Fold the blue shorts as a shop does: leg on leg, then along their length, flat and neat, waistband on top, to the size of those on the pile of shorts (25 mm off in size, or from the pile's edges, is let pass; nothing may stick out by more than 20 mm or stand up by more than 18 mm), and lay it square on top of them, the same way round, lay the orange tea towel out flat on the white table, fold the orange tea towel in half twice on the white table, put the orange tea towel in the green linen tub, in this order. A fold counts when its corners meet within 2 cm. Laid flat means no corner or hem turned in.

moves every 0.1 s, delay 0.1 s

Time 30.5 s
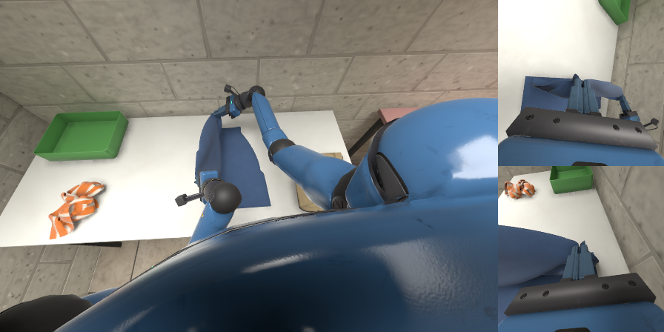C563 R457662406415553502497492600004e527624328 L453642311449570550498441581004e446650231 E478563

hold
R499499500 L499499500 B499498500
R497499500 L497500500 B499496500
R496499500 L495500499 B498495501
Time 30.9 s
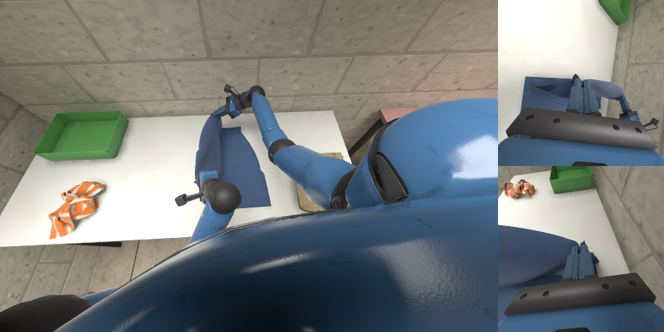C563 R456662406415553502497492600004e527624328 L453642311449570550498441581004e446650231 E478563

R495500500 L494499499 B498494501
R494500500 L493499500 B497492501
R493499500 L492500500 B497491501
R491499500500501500500 L490500500 B496490502
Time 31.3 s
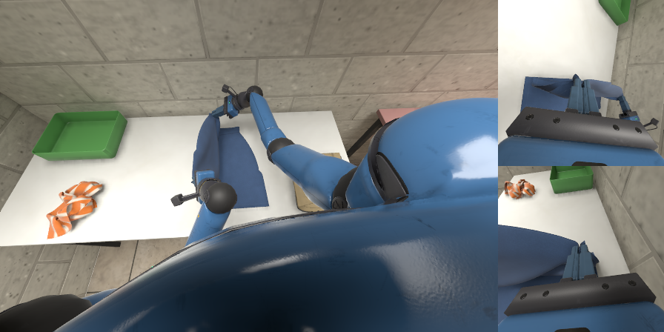C563 R454662406415553502497492600004e526624329 L451642311449570550498441581004e445650230 E478563

R490499500 L489499500500501500500 B496488502
R490499500 L488499499 B496487502
R490499500 L488499499 B495487502
R488500500 L487500500 B495486502
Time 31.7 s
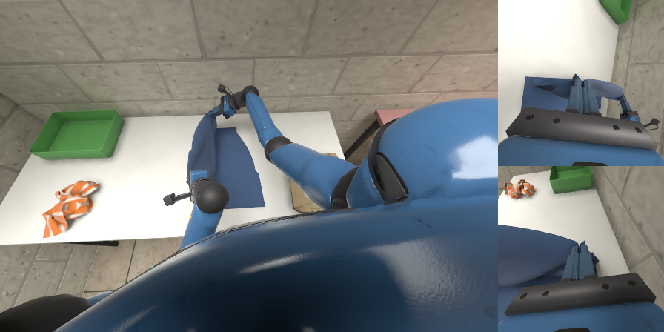C563 R450662407415553503498492600004e524622329 L446642311449570550498441581004e444650228 E478563

R487500500 L486499500 B495485503
R488499500501501500500 L486499500501501500500 B495485503
R488499500 L486500500 B494485502
R487500499 L486500500 B495485502
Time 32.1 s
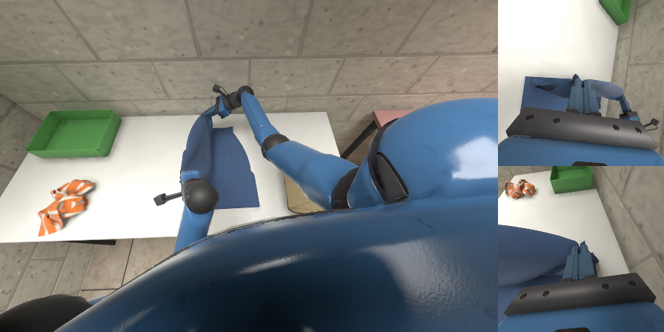C563 R444662407415553503499491600004e521621330 L439642312450570551499441581004e442650225 E478563

R487499500 L486499500500500501500 B495485502
R488499501500501500500 L486499500 B495485502
R488500501 L487499500 B495486503
R489500500 L487499500 B495487503
